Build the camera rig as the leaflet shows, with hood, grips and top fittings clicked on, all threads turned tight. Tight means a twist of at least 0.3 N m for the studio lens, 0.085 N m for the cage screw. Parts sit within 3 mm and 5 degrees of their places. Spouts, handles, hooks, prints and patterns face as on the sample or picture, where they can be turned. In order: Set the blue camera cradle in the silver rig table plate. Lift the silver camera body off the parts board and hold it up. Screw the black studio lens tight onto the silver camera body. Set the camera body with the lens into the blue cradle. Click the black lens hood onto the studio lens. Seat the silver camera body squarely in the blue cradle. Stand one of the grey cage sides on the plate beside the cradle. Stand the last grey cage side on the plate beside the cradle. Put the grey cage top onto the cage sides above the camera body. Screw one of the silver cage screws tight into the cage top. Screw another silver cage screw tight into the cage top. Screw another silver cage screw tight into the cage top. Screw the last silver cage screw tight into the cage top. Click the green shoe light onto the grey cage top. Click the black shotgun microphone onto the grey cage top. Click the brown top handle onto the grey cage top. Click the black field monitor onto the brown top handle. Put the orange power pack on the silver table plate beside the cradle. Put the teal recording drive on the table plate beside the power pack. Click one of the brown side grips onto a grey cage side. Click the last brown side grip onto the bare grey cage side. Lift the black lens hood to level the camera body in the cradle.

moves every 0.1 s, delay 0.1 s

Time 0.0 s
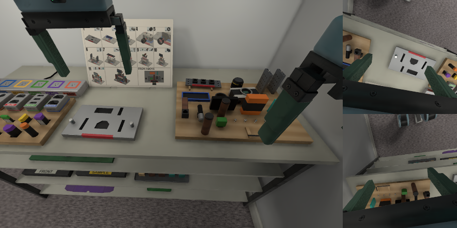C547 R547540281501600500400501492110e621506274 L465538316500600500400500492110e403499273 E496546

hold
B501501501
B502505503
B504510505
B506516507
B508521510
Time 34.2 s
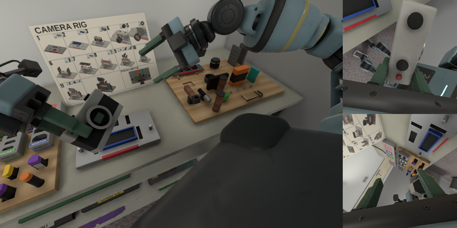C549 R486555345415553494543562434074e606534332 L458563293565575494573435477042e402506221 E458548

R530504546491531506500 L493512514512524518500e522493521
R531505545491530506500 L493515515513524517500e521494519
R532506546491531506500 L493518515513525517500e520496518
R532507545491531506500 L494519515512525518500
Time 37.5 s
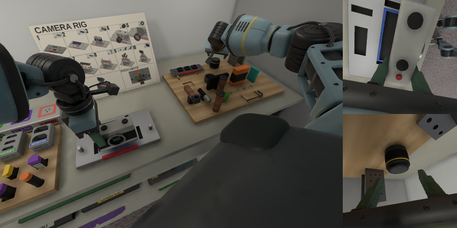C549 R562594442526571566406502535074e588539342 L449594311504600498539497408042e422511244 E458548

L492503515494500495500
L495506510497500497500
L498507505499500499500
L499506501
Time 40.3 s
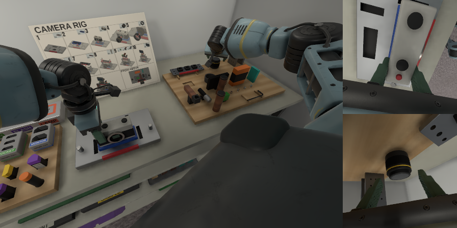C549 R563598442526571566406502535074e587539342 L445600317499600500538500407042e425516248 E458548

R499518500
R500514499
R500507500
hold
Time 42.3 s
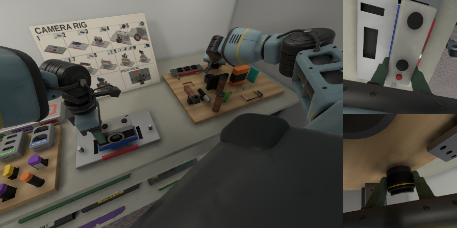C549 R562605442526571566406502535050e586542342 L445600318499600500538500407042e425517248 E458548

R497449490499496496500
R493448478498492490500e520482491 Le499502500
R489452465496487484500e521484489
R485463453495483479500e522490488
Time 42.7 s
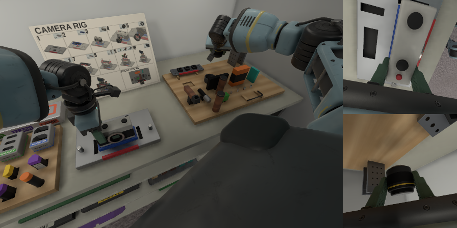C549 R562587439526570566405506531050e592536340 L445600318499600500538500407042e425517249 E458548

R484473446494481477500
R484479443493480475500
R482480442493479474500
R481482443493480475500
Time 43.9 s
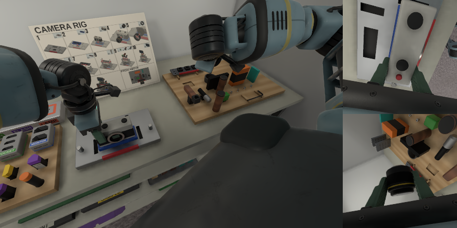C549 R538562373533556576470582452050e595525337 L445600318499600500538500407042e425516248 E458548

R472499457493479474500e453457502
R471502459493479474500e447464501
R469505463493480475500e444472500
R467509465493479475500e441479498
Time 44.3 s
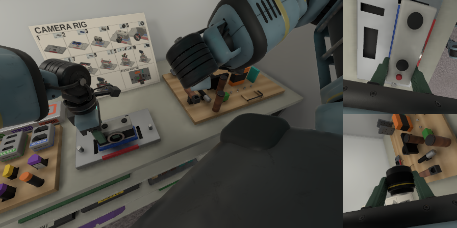C549 R526561355529552581518580442050e576508338 L445600318499600500538500407042e425516249 E458548

R466511466493479475500e440486496
R466512467493479475500e440490493
R466512468493479475500e442493490
R466513469493479475500e444495485
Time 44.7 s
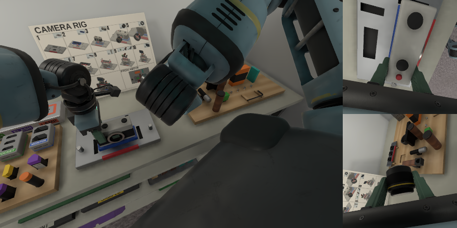C549 R511565338522550584566556449050e551501336 L445600318499600500538500407042e425516249 E458548

R465514470493479475500e445490476
R464516472494480476500e449493476
R463518475494480476500e454503480
R462523478493479475500e458512484
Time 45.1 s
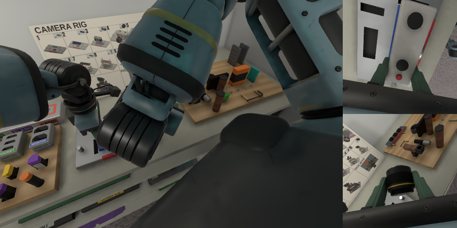C549 R496571325515551585593521470050e527498328 L445600318499600500538500407042e426516249 E458548

R461525480493479476500e462515485
R460526481493479476500e463518483
R460527481493479476500e466519483
R462526482493480477500e470519483
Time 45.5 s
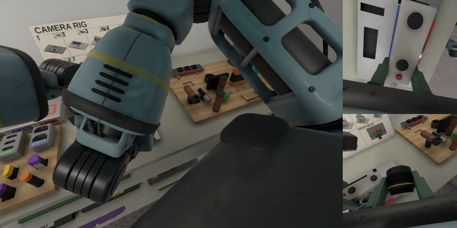C549 R479582316509555583599483500050e510504320 L445600318499600500538500407042e425516249 E458548

R466524483494482478500
R472524486495485482500
R478525490496488487500
R488523495498493493500
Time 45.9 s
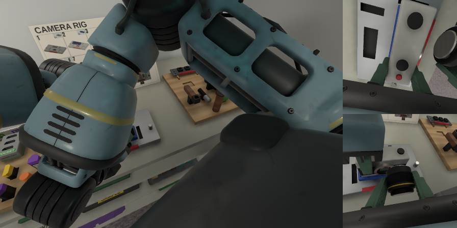C549 R465593309507559580585454527050e498513313 L445600318499600500538500407042e426516249 E458548

R495519498499497497500
R499510500
hold
R500499500
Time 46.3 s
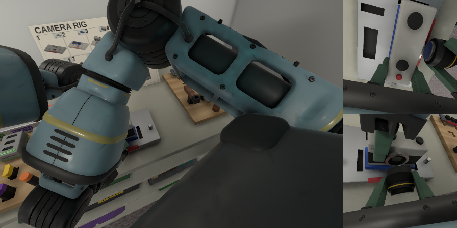C549 R461600307506561579579449534050e494518312 L445600318499600500538500407042e425516248 E458548

hold
hold
R499498502501500500500
R499497503
R498498504
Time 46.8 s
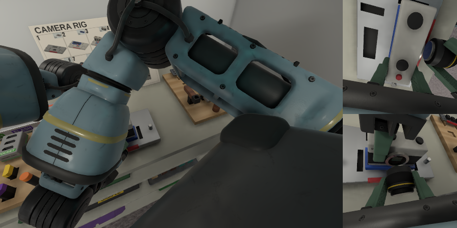C549 R461600308505561579579449533050e494518312 L445600318499600500538500407042e425516249 E458548

R498499505
R498499506
R498499506
R498500505
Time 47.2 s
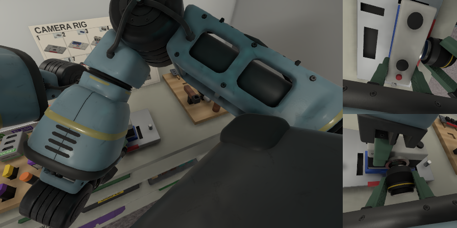C549 R460600310505560580579449533050e495518313 L445600318499600500538500407042e425516249 E458548

R498500504
R498500504
R497499504
R498499504
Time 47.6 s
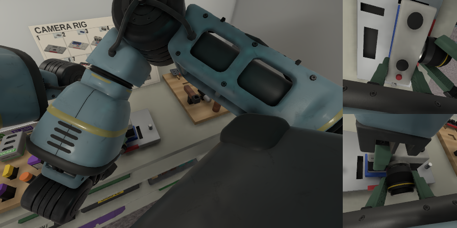C549 R460600312506560580579449533050e496518313 L445600318499600500538500407042e425516249 E458548

R498499505
R498499505
R500500500 L500499500
hold
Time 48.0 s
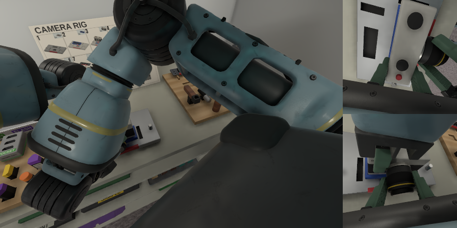C549 R459600313506561579579449533051e496518314 L445600318500600499538499408042e425517249 E458548

hold
R500499500
hold
hold
R499499501499500504500
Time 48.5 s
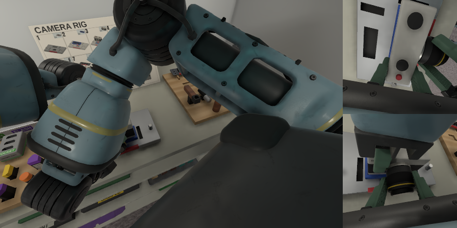C549 R459600312506560579579449533050e496518314 L445600317500600499538500407042e425516248 E458548

R499499501497500508500
R499499502495500512500
R499499502494500516500
R499499502493500518500
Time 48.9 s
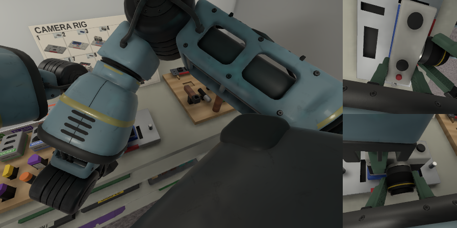C549 R459600313499564577584459535050e499517317 L445600317500600499538499408042e425517248 E458548

R499499502493500518500
R499498502493501519500
R499498503493501519500
R499498503493500519500
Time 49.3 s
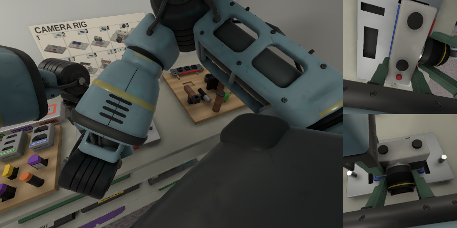C549 R459600312479571568592490539050e507516325 L445600318500600499538499408042e425517248 E458548

R499498503493501519500e522503517
R499498503493501519500
R499498504493501518500 L500500500
R499498504493501519500
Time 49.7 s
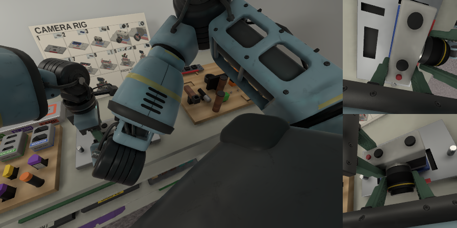C549 R459600312460570559590519538050e516518332 L445600318500600499538499408042e425517249 E458548

R499498504493501519500
R499498505494501519500
R499498505494501519500
R499498505493501518500e522517512
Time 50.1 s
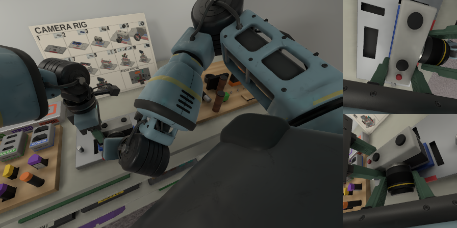C549 R459600312442563551581547535050e526525339 L445600318500600499539499408042e425517249 E458548

R499498506493502518500e522518510 Le499499499
R499498506493502519500e523521510
R500498507494502519500e524522510
R500498507494502517500
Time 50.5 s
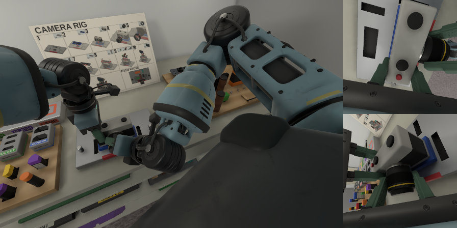C549 R459600312426551544566570528050e535533343 L445600318500600499539499408042e426517249 E458548

R500498507495502514500e521524505
R499498507496502512500e520524504
R500498507497502510500e518520503
R500498507497502509500e514515501
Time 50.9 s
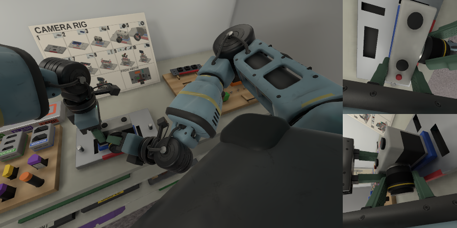C549 R459600311418541540553582523050e544543346 L445600318500600499539499408042e426517249 E458548

R500498507498503507500
hold
hold
hold
R500498507499502503500
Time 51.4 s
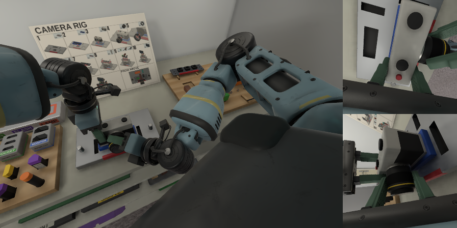C549 R459601311416537539547586520050e547547346 L445600318499600499539499408042e426517249 E458548

R500498508499502504500
hold
hold
R500500500500500500500
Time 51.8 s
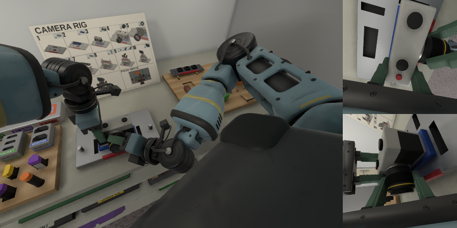C549 R459601311415536538546587520050e547547346 L445600318499600499540499408042e426517249 E458548

hold
hold
hold
R500499500500500500500
hold
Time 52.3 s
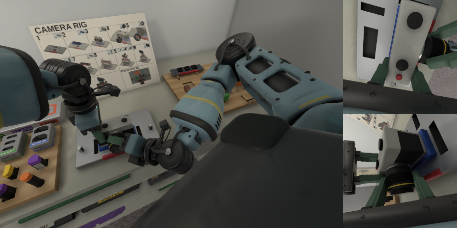C549 R459601311415537539547586520050e547547346 L445600318500600499539499408042e426517249 E458548

hold
hold
R501499500500500500512
R500500500
hold
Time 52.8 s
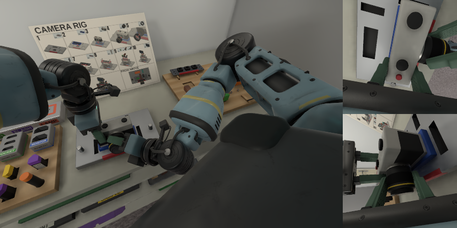C549 R459601311416537539547586520056e546547346 L445600318500600500539500408042e425517248 E458548

hold
L500499500499500500520
L500500500
hold
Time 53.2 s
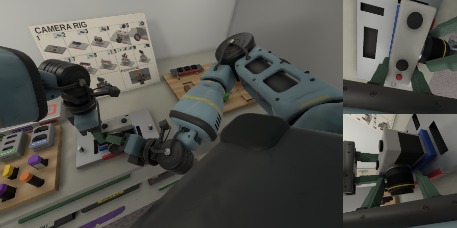C549 R459601311416537539547586520062e547547346 L445600318500600500538500407047e425516248 E458548

hold
hold
R507496497498500503500 L500493500
R516491491497499503500 L500481499
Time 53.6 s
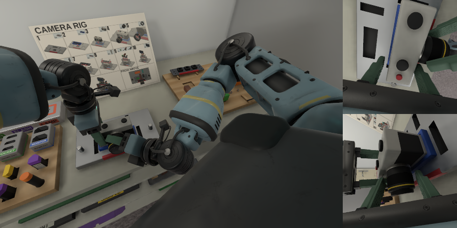C549 R459601311416537539547586520062e547547346 L445600318500600499538500407062e425517249 E458548

R512488481493494504500 L500465499
R497488471486488507500e513498501 L500453498500500500508
R485488466480485510500e510501501 L496447492500504500500
R477487464477483511515e508506501 L492446482500510500500
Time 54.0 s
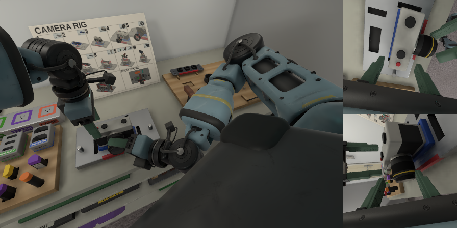C549 R462597303410535527540591513063e553548347 L445587317500600499538500407070e425510246 E458548

R479486463475481510500e509507500 L487452468500517500500
R487482461474479508500e513506500 L482462456500524500500
R496480463475477505500e518507499 L479472448500529500500e460487452
R502482466476476503500e521511498 L478477446500531499500e455501451
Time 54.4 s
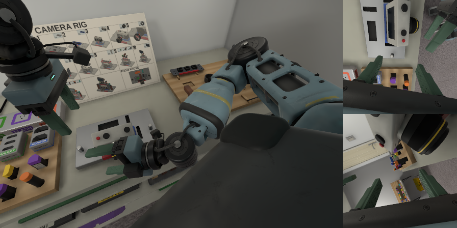C549 R455590287404526491527595487078e556550346 L440566305499600500515500401070e417497232 E458548

R509487472477475499500e526515497 L477480444500531500500e456509449
R517493481480475494500 L477482444500531500500e460516450
R525503497484476489500 L477485444499532500500e466517450
R531514514488477484500 L477487446499531500500e474513449
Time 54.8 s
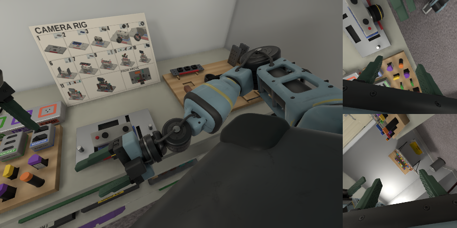C549 R459585275415518451538586467078e567556345 L430557281500600501470501405070e399500210 E458548

R534518530493480481500 L478489446499530500500e480512448
R534516543498485478500 L477491444499531500500e483514445
R531509552504491476500 L477494444499532500500e486517443
R527497555509498476500 L478496446500530500500e491519446
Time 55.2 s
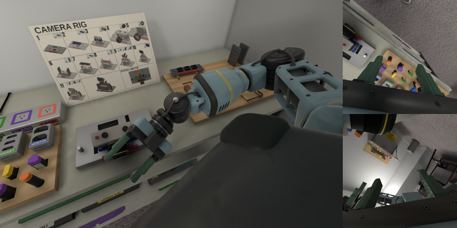C549 R473591286439532427568568472078e579553344 L421552258500600501430501428070e390506186 E458548

R526485556512503478500 L480498451499528500500e495519451
R525474552513506482500 L484498459499523500500
R526468550513508485500 L488501469499518500500
R527466549513509488500e524476488 L492507480499511500500
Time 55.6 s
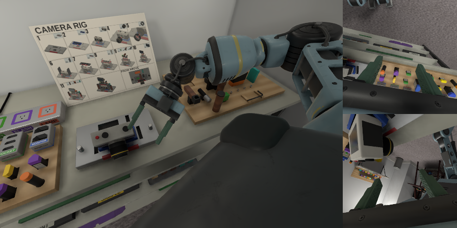C549 R484586310452560436586547479078e586537342 L413550237500600502408501462070e387513165 E458548

R529466549513510490500 L495509490499506500500
R531466549513511491500 L498505496
R534468548513511492500
R536469547513511494500 L500500500500500500500
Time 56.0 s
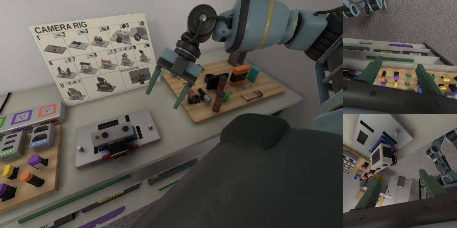C549 R497571331455578456589537474078e597530337 L410552231501600501404501472070e387517160 E458548

R538470548514513494500
R540474548514514494500
R539484546513514495500e514508492
R536501542512513495500e514512492
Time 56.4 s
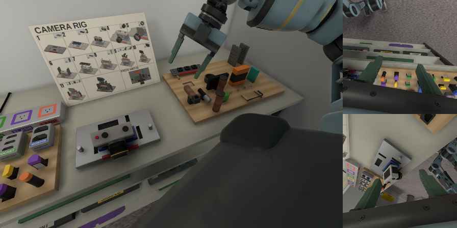C549 R510560349456587477587535466078e605531332 L410552231501600501404501472070e387517159 E458548

R526518531509510496500
R513530516505505498500
R503533506
R500527502501500500500
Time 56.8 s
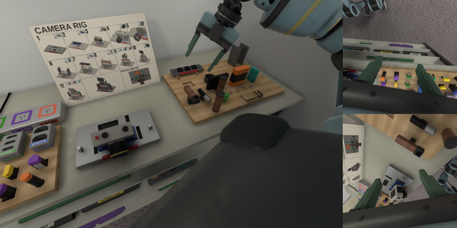C549 R523563364460592497583535457078e610536329 L410552231501600501404501472070e387517159 E458548

R499518500
hold
hold
R500500500
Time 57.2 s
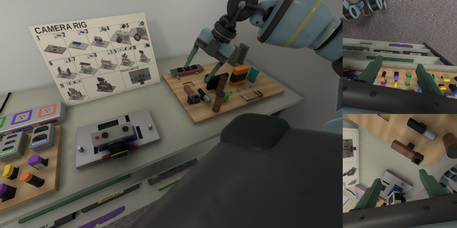C549 R524573365460592498583536457078e612538328 L410552231501600501404501472070e387517159 E458548

R500500500
B500499501
B498495504
B495489508
B492483512
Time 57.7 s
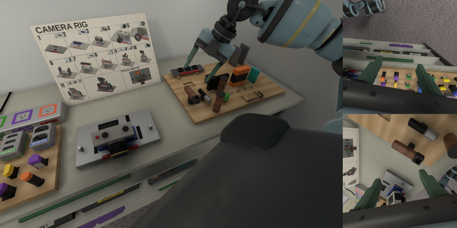C549 R524573365460592498583535457078e612538327 L410553231501600501404501472070e387517160 E458548

B490477517
B488472520
B487468523
B486466525
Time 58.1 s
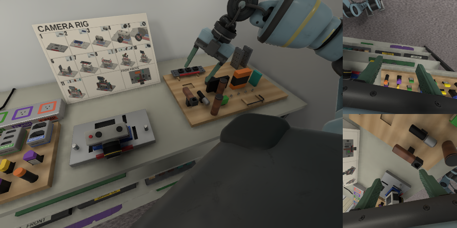C549 R524573365460592498583536457078e611538327 L410552231501600501404501472070e385517160 E458548

B485464526
B485464526
B486465526
B487467525
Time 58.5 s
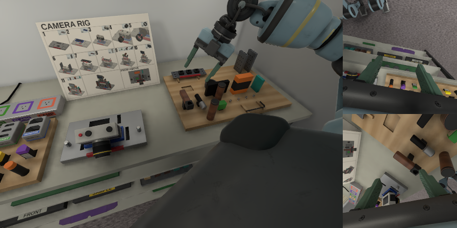C549 R524573365460592498583536457078e611538326 L410552231501600501404501472070e385518160 E458548

B488471522
B489475519
B491479515
B493484511
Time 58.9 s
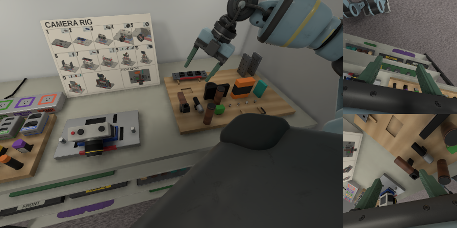C549 R524573365460592498583536457078e611538327 L410552231500600501404501472070e386517160 E458548

B496490507
hold
hold
hold
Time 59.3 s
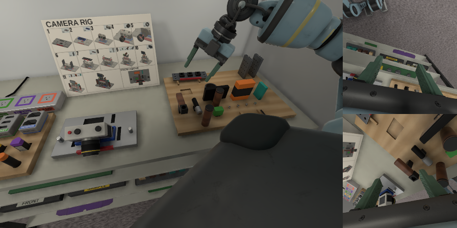C549 R524573365460592498583536457078e611538328 L410552231500600501404501472070e387517159 E458548

hold
hold
E502500
E518498
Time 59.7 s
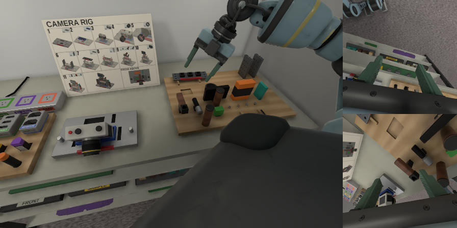C549 R524573365460592498583536457078e612538328 L410552231501600501404501472070e387517159 E458548

E542496
E559494
E557494
hold
